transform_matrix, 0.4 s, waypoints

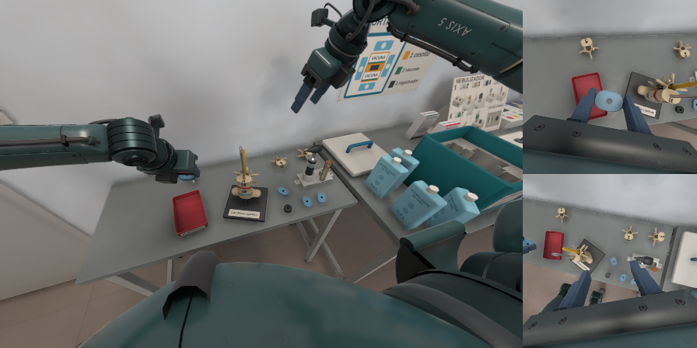R 483 -252 375, 37 18 -91, 44 -90 -1, 66. L 491 78 215, 49 -15 -86, -30 -96 -1, 46. Base. Camera 106 -23 561, 67 -20 -72, -29 -96 0
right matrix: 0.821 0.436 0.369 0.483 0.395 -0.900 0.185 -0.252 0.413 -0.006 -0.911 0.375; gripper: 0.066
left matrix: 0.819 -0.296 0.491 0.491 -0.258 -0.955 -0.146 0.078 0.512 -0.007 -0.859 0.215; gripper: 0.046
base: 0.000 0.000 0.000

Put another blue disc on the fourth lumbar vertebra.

right matrix: 0.821 0.437 0.369 0.483 0.395 -0.900 0.185 -0.252 0.413 -0.006 -0.911 0.375
left matrix: 0.789 -0.388 0.477 0.463 -0.337 -0.922 -0.193 -0.057 0.514 -0.008 -0.857 0.304; gripper: 0.041
